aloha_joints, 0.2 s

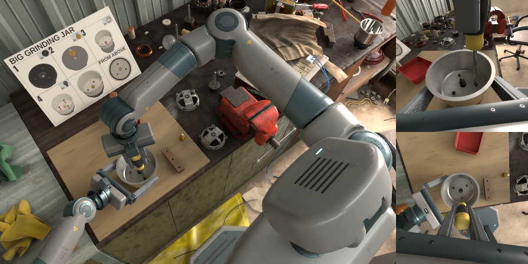R joints 97 7 -97 101 -83 82 -63, 508 81 206, -2 1 -100, -39 -92 0, 29. L joints 54 52 -83 109 -73 25 -53, 542 74 69, 16 -85 -50, -98 -18 0, 122. Torso joints 699. Base. Camera 109 201 1080, 35 -33 -88, -68 -73 0
[0.947, 0.909, -1.450, 1.908, -1.280, 0.444, -0.920, 0.95, 1.699, 0.120, -1.690, 1.767, -1.452, 1.433, -1.105, 0.23, 0.699, 0.000, 0.000, 0.000]

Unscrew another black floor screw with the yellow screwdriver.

[0.947, 0.909, -1.449, 1.908, -1.278, 0.445, -0.921, 0.87, 1.671, 0.114, -1.668, 1.758, -1.470, 1.470, -1.766, 0.00, 0.699, 0.000, 0.000, 0.000]
